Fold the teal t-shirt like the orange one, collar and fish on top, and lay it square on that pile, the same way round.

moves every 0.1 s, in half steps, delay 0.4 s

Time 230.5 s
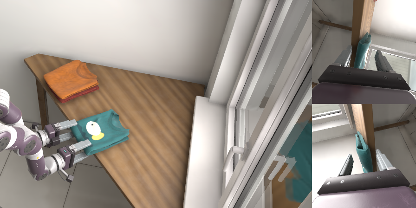C550 R476896515577517562486599490068e422819467 L458896539583517554514402510070e394819505

R511498510 L508498507500500500493
R508498507500500500485 L508498507500500500478
R504496506 L505496504
R503494503500498500485 L503494503500500500485
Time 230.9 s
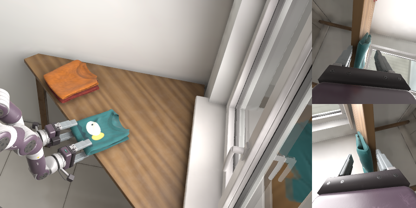C550 R477896516577517562486599490060e423819467 L458896540583517554514402510067e394819505

R501492503 L502494501
R502494501500500500490 L502494501500500500490
R500496500500500500490 L500494500500500500490
R500496500500500500490 L499496502500500500490
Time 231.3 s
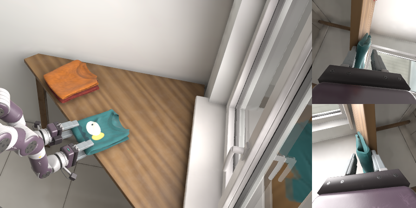C550 R479895517576517562486599490030e423819467 L460896541583517554514402510030e394819506

R500496500500500500490 L499496502500500500490
R500496500500500500494 L500496500500500500495
R500496500500500500494 L500496500500500500495
R500498500500500500495
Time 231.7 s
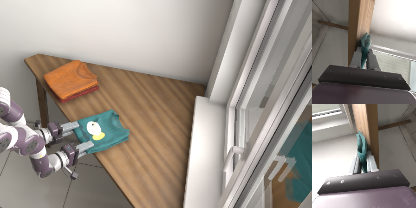C550 R479895518576517562486598490012e424818467 L460895541583518553514402510011e394818506

R498498499500500500495
R498498499500500500495
hold
hold
hold
